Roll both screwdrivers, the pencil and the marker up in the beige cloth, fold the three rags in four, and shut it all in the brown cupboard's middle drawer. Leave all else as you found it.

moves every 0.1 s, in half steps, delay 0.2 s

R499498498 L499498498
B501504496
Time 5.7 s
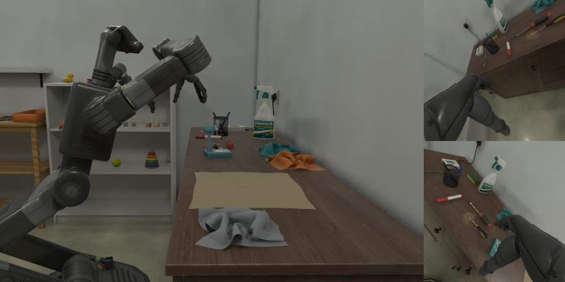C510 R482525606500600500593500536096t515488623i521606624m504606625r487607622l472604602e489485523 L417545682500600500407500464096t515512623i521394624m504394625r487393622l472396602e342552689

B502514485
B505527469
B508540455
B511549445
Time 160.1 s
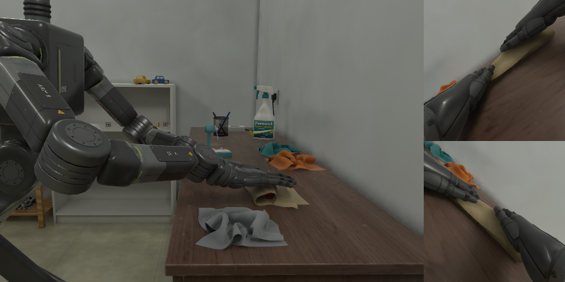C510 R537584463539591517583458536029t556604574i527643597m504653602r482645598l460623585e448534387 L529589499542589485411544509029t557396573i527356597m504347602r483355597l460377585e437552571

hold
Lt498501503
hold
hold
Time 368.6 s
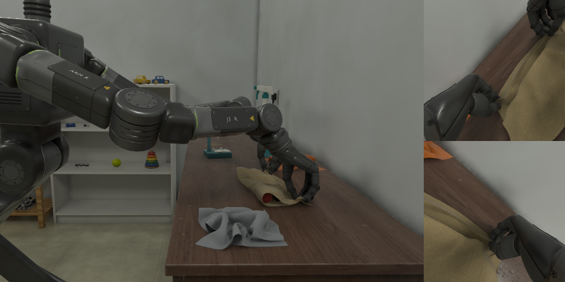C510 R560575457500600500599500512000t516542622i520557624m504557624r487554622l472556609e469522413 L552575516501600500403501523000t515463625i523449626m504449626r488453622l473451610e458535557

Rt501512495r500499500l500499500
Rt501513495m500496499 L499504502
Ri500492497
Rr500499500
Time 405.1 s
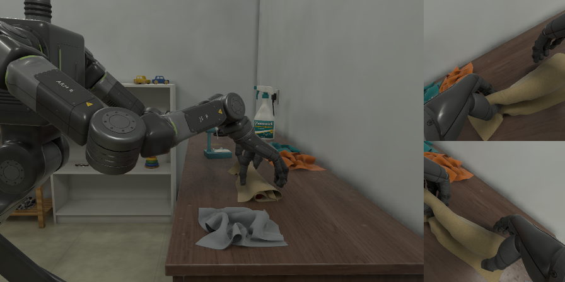C510 R538570470498599512599500513078t515500624i521593625m504594626r487594621l472595607e461531403 L535572509502598479400500494003t515465624i521447625m504447625r487452622l472450610e448545564

R498510501
R496510501
R498510501
R498510501
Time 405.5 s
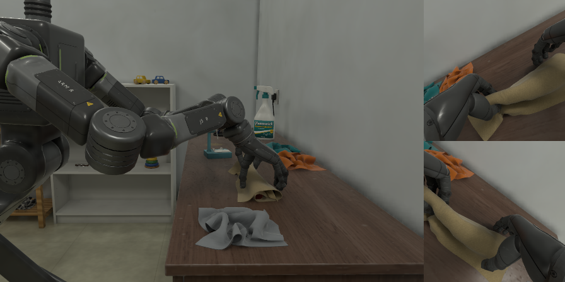C510 R538572470498599512599500513078t515500624i521593625m504594626r487594621l472595607e460531403 L535572509502598479400500494003t515465624i521447625m504447625r487452622l472450610e448545564

R498510501
R496508501
hold
hold
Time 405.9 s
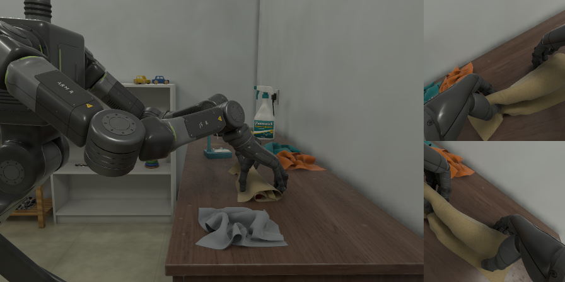C510 R538574470498599512599500513078t515500624i521593625m504594626r487594621l472595607e460532403 L535572509502598479400500494003t515465624i521447625m504447625r487452622l472450610e448545564

hold
hold
hold
R498500501
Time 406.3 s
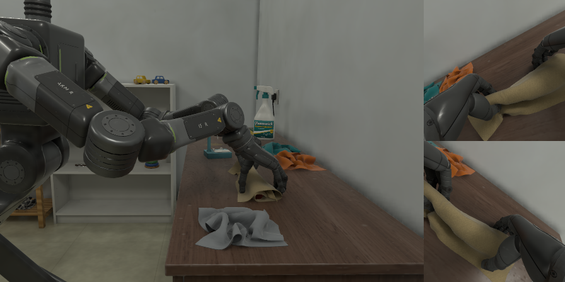C510 R538575470498599512599500513078t515500624i521593625m504594625r487594621l472595607e460532403 L535572509502598479400500494003t515465624i521447625m504447625r487452622l472450610e448545564

Rm500499500
hold
R498500501
hold
hold
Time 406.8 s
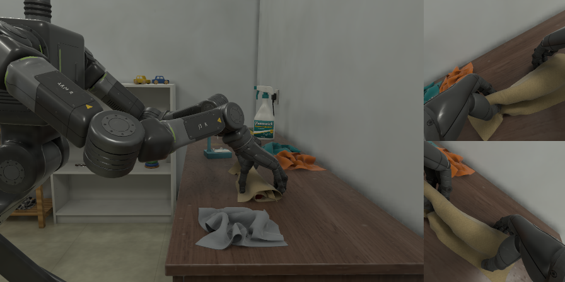C510 R538575470499599512599500513078t515500624i521593625m504594625r487594621l472595607e460532403 L535572509502598479400500494003t515465624i521447625m504447625r487452622l472450610e448545564

hold
Rt500505500i500495500m500495500r500494500l500496502
hold
Ri500495500r500494500
Rt500504500i500495500m500495500r500495500l500495501
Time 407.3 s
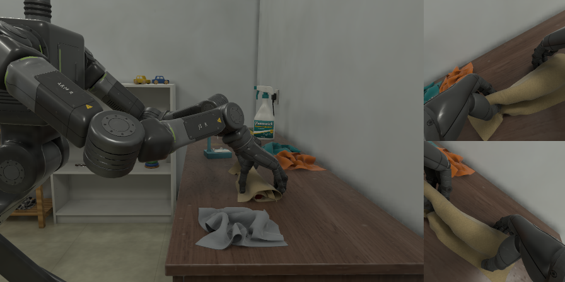C510 R538575470499599512599500513072t515503624i521589625m504591625r487589621l472592608e460532403 L535572509502598479400500494003t515465624i521447625m504447625r487452622l472450610e448545564

Rt500504500i500495500m500495500r500495500l500494501
Rt500504500i500495500m500495500r500495500l500494500
Rt500504500i500495500m500495500r500495500l500496500
Rt500504500i500495500m500495500r500495500l500496500
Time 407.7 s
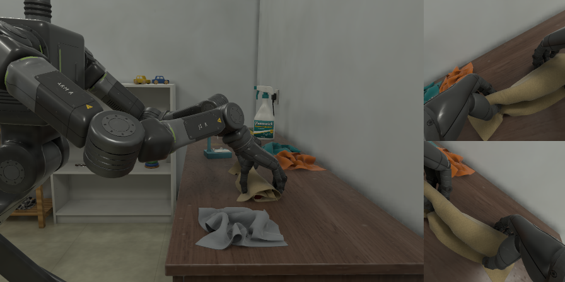C510 R538575470499599512599500513064t515507624i521584625m504588625r487583621l472585609e460532403 L535572509502598479400500494003t515465624i521447625m504447625r487452622l472450610e448545564

Rt500504500i500495500m500495500r500495500l500495500
Rt500505500i500495500m500495500r500495500
Rm500495500r500495500l500496500
Rt500501500i500495500m500495500r500495500l500495500
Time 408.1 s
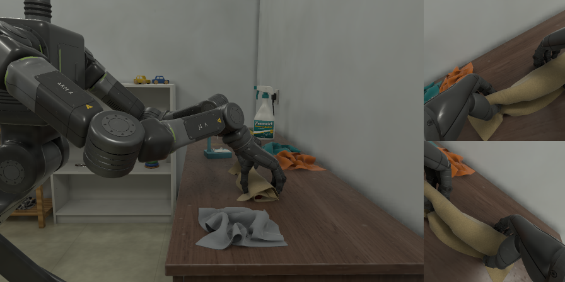C510 R538575470499599512599500513058t515509624i521581625m504583625r487578621l472580609e460532403 L535572509502598479400500494003t515465624i521447625m504447625r487452622l472450610e448545564

R498498501i500500499m500495500r500495500
Rt500501500m500495500r500495500l500496500
Rt500501500i500501500r500495500l500495500
Rm500495500r500495500l500495500
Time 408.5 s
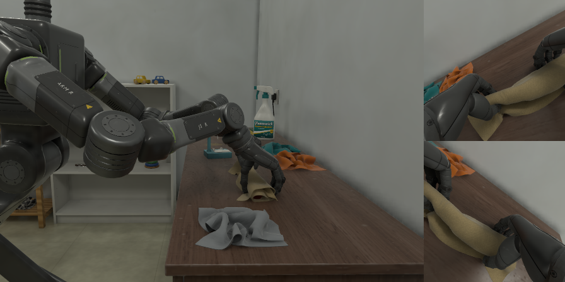C510 R538575470498599512599500513057t515507624i521581625m504579625r487574622l472574609e460532403 L535572509502598479400500494003t515465624i521447625m504447625r487452622l472450610e448545564

Rr500494500l500495500
Rm500495500r500494500l500495500
Rt499502500m500495500r501494499l500495500
Rm500495500r501493499l500494500
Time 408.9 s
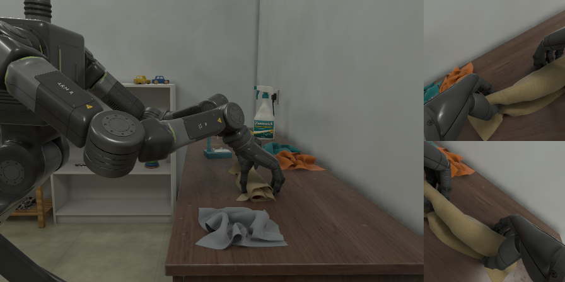C510 R538575470498599512599500513058t516505624i521581625m504576625r487571622l472569609e460532403 L535572509502598479400500494003t515465624i521447625m504447625r487452622l472450610e448545564

Rm500495500r501493499l500494500
Rt499503500m500494500l500494500
Rr500498499l501494500
Rm500494499l501494500
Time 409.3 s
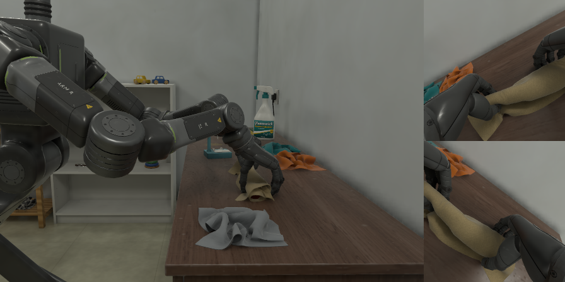C510 R538575470499599512599500513059t516503624i521581625m504574626r487568622l472562609e460532403 L535572509502598479400500494003t515465624i521447625m504447625r487452622l472450610e448545564

Rm500494499l500494500
Rl500494500
R498498499t499510500i500497500m500497499r501503500l499511500
Rt499519500i500493500m500495499l500519500
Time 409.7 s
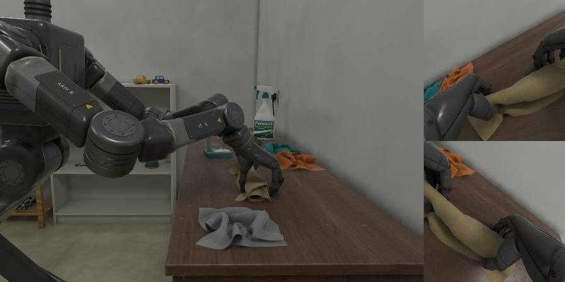C510 R538575470499599512599500513060t517502624i521581625m504573626r487568622l472554610e460532403 L535572509502598479400500494003t515465624i521447625m504447625r487452622l472450610e448545564

Rt500528498i500488499m500492498
Rt500529497i500489498m501489497r500497499l501508499
Rt501527496i500488498m501487497l501499499
Rt501517496i500488498m500489498l500493500
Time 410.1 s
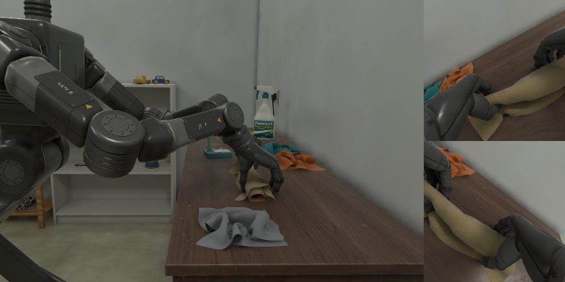C510 R538575470498599512599500513032t516523623i521572625m504567624r488570622l472571610e460532403 L535572509502598479400500494003t515465624i521447625m504447625r487452622l472450610e448545564

R499496502t500509498m500491499r500498500l500492500
Rt499505500l500493500
R498498501t499507499i499490498m500492499l500495500
R498498501t500511498i499488498m500492499r500498500l500496500
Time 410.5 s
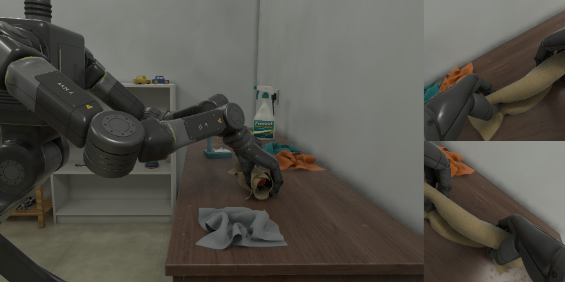C510 R538575470498599512599500513017t517532621i521568624m504560624r488567621l472564609e460532403 L535572509502598479400500494003t515465624i521447625m504447625r487452622l472450610e448545564

Rt500512497
R498500501t500512497i500488498m501493499r500498500l500497500
Rm501493498r500498500l500497500
Rt500511497i500488497l500497500
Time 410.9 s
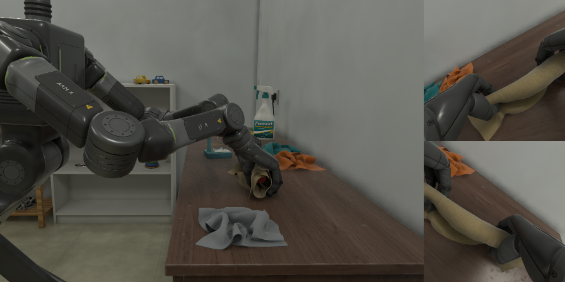C510 R538575470498599512599500513010t517535621i521564625m504555624r488565621l472559609e460532403 L535572509502598479400500494003t515465624i521447625m504447625r487452622l472450610e448545564

R496502501t501511497i499488497m500493498r500498500l500497500
Rt501510497i499489497m500494499l500496500
Rm500494499r500498500
Rt501511497i500489497m500494499l501497500
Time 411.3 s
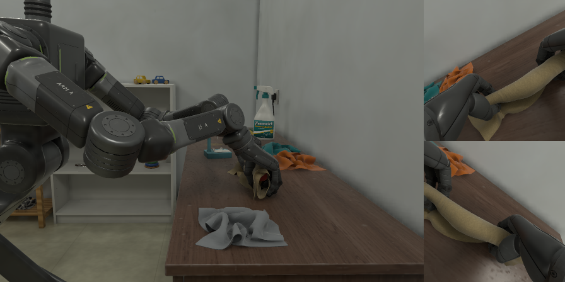C510 R538575470498599512599500513002t516538621i521560624m504551624r488563621l472555609e460532403 L535572509502598479400500494003t515465624i521447625m504447625r487452622l472450610e448545564

Rt501512496i500488497m501493498r500498500l501498500
Rt501513496m501493498l500497500
Rt501514495i499487496m501492498r500498500
Rl500498500
